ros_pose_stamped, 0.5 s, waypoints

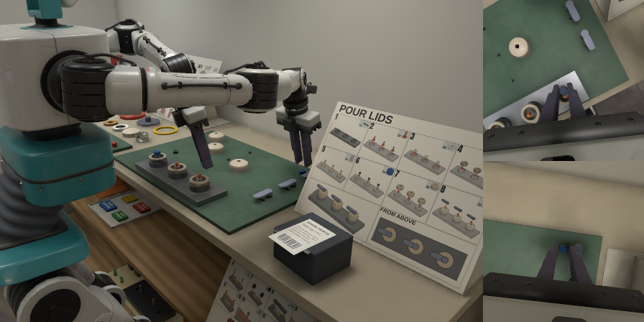R 671 -198 56, 25 0 -97, -1 -100 -1, 26. L 381 -107 105, 23 -9 -97, -35 -94 0, 18. Base. Camera -210 -927 528, 61 70 -39, 75 -66 -1
right_pose: {position: {x: 0.6712, y: -0.1975, z: 0.0564}, orientation: {x: -0.992, y: 0.007, z: -0.124, w: 0.002}}
right_gripper: {position: 0.0258}
left_pose: {position: {x: 0.3806, y: -0.1066, z: 0.1054}, orientation: {x: 0.977, y: -0.175, z: 0.120, w: 0.023}}
left_gripper: {position: 0.0183}
base: {forward: 0.0000, left: 0.0000, turn_left: 0.000}

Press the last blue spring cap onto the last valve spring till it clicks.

right_pose: {position: {x: 0.6714, y: -0.1975, z: 0.0562}, orientation: {x: -0.992, y: 0.007, z: -0.124, w: 0.002}}
left_pose: {position: {x: 0.3631, y: -0.0988, z: 0.0806}, orientation: {x: 0.977, y: -0.175, z: 0.121, w: 0.023}}
left_gripper: {position: 0.0088}
base: {forward: -0.0003, left: 0.0000, turn_left: 0.000}
